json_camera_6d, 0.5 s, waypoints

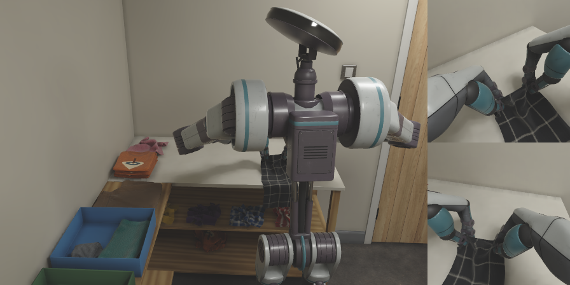R 387 74 2156, -47 86 20, 4 -21 98, 0, tips 20 47 154, 30 63 155, 6 60 154. L 285 77 2156, 21 96 18, -5 20 -98, 0, tips 22 -48 154, 30 -66 156, 5 -60 153. Base. Camera 1815, 0 -91 -41
{"right": {"position": [0.387, 0.074, 2.156], "rotation": [-0.879, -0.472, -0.065, 0.039, -0.207, 0.978], "gripper": 0.000, "thumb": [0.020, 0.047, 0.154], "index": [0.030, 0.063, 0.155], "middle": [0.006, 0.060, 0.154]}, "left": {"position": [0.285, 0.077, 2.156], "rotation": [0.977, -0.191, -0.091, -0.052, 0.198, -0.979], "gripper": 0.000, "thumb": [0.022, -0.048, 0.154], "index": [0.030, -0.066, 0.156], "middle": [0.005, -0.060, 0.153]}, "base": [0.000, 0.000, 0.000]}

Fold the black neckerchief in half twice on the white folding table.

{"right": {"position": [0.388, 0.072, 2.156], "rotation": [-0.879, -0.472, -0.065, 0.041, -0.211, 0.977], "gripper": 0.000, "thumb": [0.026, 0.083, 0.138], "index": [0.028, 0.039, 0.144], "middle": [0.007, 0.050, 0.149]}, "left": {"position": [0.285, 0.075, 2.156], "rotation": [0.977, -0.191, -0.091, -0.052, 0.204, -0.978], "gripper": 0.000, "thumb": [0.026, -0.084, 0.138], "index": [0.028, -0.040, 0.144], "middle": [0.006, -0.053, 0.149]}, "base": [0.000, 0.000, 0.000]}
